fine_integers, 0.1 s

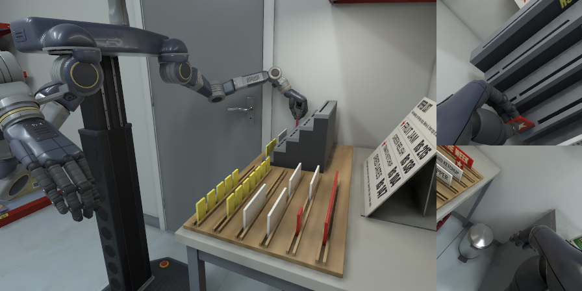R 320 -422 176, 0 0 -100, 100 0 0, 96, tips 15 -12 123, 21 106 124, 4 106 125, -13 107 122, -28 104 102. L 491 614 142, 6 1 -100, -100 -6 -6, 1, tips 15 -38 124, 24 -53 125, 6 -55 125, -10 -43 56, -22 -42 51. Base. Camera 729 -638 378, -46 84 -29, 88 47 -3
32017,-42155,17608,-22200,-22204,16,9600,1496,-1205,12306,2111,10566,12424,395,10633,12532,-1254,10669,12162,-2814,10437,10222,49099,61385,14201,-22529,21193,-649,140,1458,-3752,12448,2421,-5317,12543,558,-5467,12506,-1023,-4309,5616,-2192,-4170,5092,0,0,0

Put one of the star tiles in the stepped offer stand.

32023,-42146,17609,-22200,-22206,17,9600,1492,-1200,12307,2112,10562,12425,393,10631,12533,-1256,10666,12164,-2815,10434,10224,49096,61354,13725,-22522,21194,-648,0,1645,-4941,12099,2255,-4682,12312,537,-4955,12261,-1058,-4256,5595,-2137,-4129,5122,1,-2,-2
